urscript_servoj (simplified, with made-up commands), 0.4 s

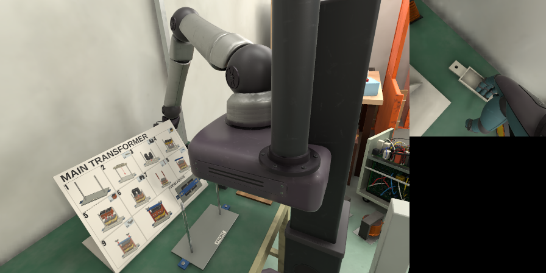R joints 29 69 9 83 6 19 -39, 531 -148 38, -41 2 -91, 90 15 -40, 64, tips 15 8 125, 21 86 125, 4 87 125, -12 87 122, -27 89 109. Torso joints 840. Base. Camera -133 456 539, 55 -72 -42, -82 -56 -12
servoj([0.4990, 1.2084, 0.1633, 1.4569, 0.1129, 0.3310, -0.6777])
rq_move(86)
set_thumb([0.015, 0.008, 0.125])
set_index([0.021, 0.086, 0.125])
set_middle([0.004, 0.087, 0.125])
set_ring([-0.012, 0.087, 0.122])
set_little([-0.027, 0.089, 0.109])
set_torso([0.840])
set_base([0.000, 0.000, 0.0000])

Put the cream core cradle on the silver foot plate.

servoj([0.5732, 1.1635, 0.2445, 1.5302, 0.1087, 0.2023, -0.7363])
set_middle([0.004, 0.086, 0.125])
